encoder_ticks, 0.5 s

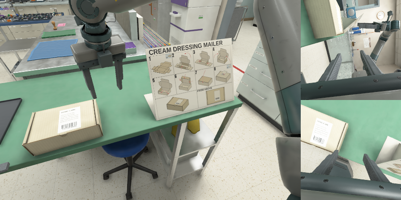R joints 128 17 -112 104 -65 70 63, 561 -8 191, 17 4 -99, 27 -96 0, 80. L joints 43 86 -65 109 -1 64 -22, 441 311 110, 6 -100 0, 0 0 100, 60. Torso joints 604. Base. Camera 135 -24 488, 72 -24 -65, -31 -95 0
3509,2238,776,3236,1310,2841,2765,80,2536,3023,1306,3283,2041,2781,1793,60,604,0,0,2048

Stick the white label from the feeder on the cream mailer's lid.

done
